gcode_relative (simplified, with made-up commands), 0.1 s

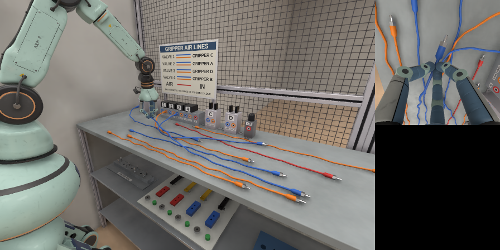R 450 -63 105, 13 10 -99, 90 -43 7, 1, tips 0 -14 147, 7 1 149, -3 2 148. Base. Camera -127 -748 366, 74 58 -34, 61 -79 -2

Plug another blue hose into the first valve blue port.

G91 G1 X9.9 Y12.9 Z2.3 A-0.5 B-0.7 C-4.5 S9.5
